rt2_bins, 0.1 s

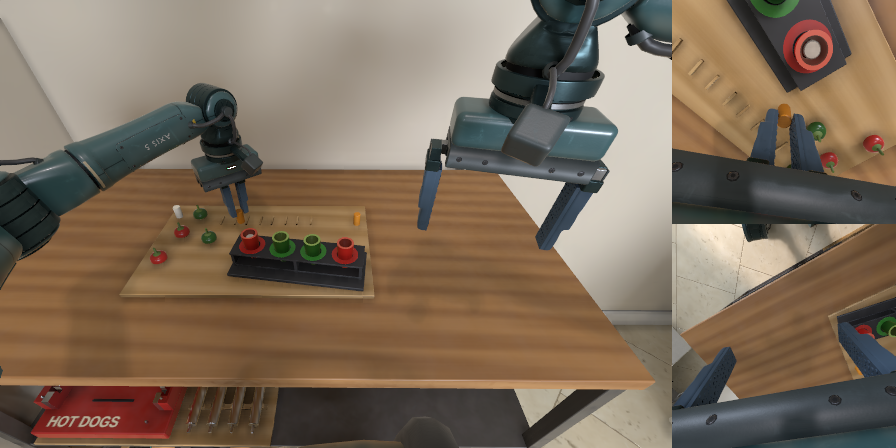R 387 -66 273, 0 0 -100, 0 100 0, 110. L 547 344 98, -1 0 -100, -78 63 1, 15. Base. Camera 111 22 482, 74 19 -65, 25 -97 0

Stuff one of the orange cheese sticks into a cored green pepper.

0 128 128 128 128 128 128 0 122 112 137 127 128 128 245 128 128 128
